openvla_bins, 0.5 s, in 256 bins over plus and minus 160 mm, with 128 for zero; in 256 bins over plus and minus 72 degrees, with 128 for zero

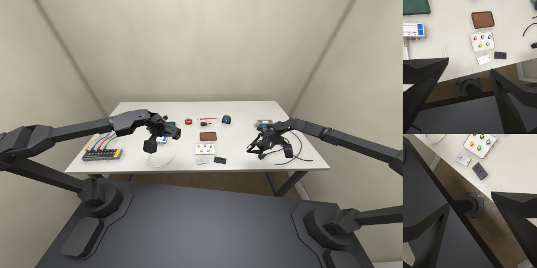R 238 66 640, -53 52 67, 54 -40 74, 66. L -137 6 654, 29 32 90, 90 22 -37, 66. Camera 1511, 0 -72 -69

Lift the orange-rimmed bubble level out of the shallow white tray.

99 97 161 97 117 132 109 184 139 198 152 121 127 126
